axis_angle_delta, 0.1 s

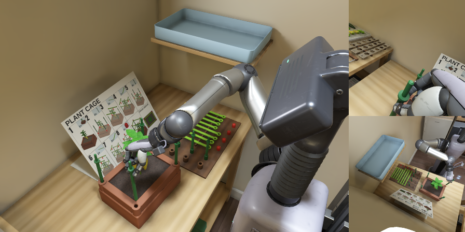R 425 53 1051, -3 47 -88, 100 6 0, 1, tips 13 29 104, 13 49 105, 6 37 61, -9 31 54. Base. Camera 87 392 1657, 39 -65 -65, -85 -52 1

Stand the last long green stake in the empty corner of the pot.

position: 0.0 0.2 -0.8; rotation: 0.78 -0.63 -0.04 0.2; gripper: 0.0; thumb: 0.1 0.5 -0.1; index: 0.1 -0.5 -0.1; middle: 0.0 0.0 0.0; ring: 0.0 0.0 0.0
base: 0.0 0.0 0.0
